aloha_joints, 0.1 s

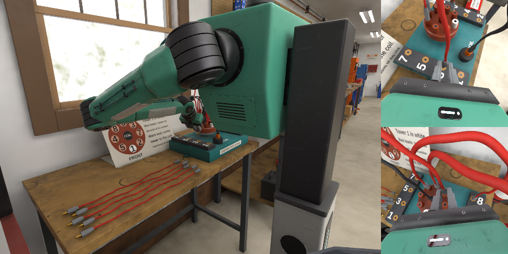R joints 93 87 -110 118 77 -30 5, 552 -404 214, 61 34 -72, 50 -86 1, 14. L joints 67 12 -94 108 42 -49 31, 454 -196 154, 22 -67 -71, -96 -26 -4, 14. Torso joints 774. Base. Camera -236 604 446, 66 -71 -26, -74 -67 -3
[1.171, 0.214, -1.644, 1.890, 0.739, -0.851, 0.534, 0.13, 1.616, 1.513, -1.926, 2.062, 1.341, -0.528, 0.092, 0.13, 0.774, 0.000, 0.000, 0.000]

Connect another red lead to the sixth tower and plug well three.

[1.149, 0.200, -1.653, 1.858, 0.718, -0.835, 0.527, 0.00, 1.592, 1.488, -1.935, 2.045, 1.304, -0.499, 0.125, 0.00, 0.774, 0.000, 0.000, 0.000]
